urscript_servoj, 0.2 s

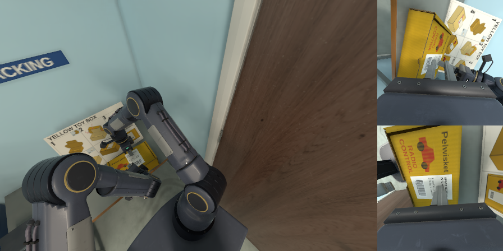R joints -4 58 -3 77 -18 55 -61, 538 -163 112, -14 3 -99, 96 -23 -14, 0. L joints -47 72 7 111 59 -68 75, 439 -111 149, 86 -3 -50, 50 15 85, 21. Torso joints 567. Base. Camera 22 -63 827, 41 -51 -75, -78 -62 0
servoj([-0.0724, 1.0133, -0.0589, 1.3473, -0.3181, 0.9583, -1.0682]) # right
rq_move(255) # right
servoj([-0.8194, 1.2519, 0.1204, 1.9291, 1.0324, -1.1855, 1.3065]) # left
rq_move(206) # left
set_torso([0.567])
set_base([0.000, 0.000, 0.0000])

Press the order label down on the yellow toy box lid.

servoj([-0.0640, 1.0372, -0.0591, 1.3295, -0.3197, 0.9493, -1.0729]) # right
servoj([-0.7514, 1.2040, 0.1565, 1.9811, 1.0481, -1.1747, 1.4469]) # left
rq_move(130) # left
set_base([0.000, 0.000, -0.0001])
